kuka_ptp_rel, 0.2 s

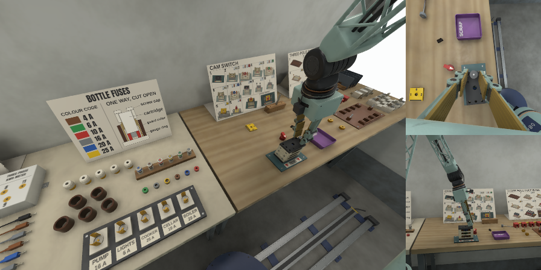R joints -7 17 127 -29 32 88, 625 -13 128, 15 -24 -96, -83 -55 1, 34. Torso joints 22. Base. Camera 56 239 602, 65 24 -72, 35 -94 0

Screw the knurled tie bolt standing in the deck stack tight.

PTP_REL {A1 2.22, A2 -0.56, A3 0.39, A4 6.18, A5 -2.41, A6 -16.93}
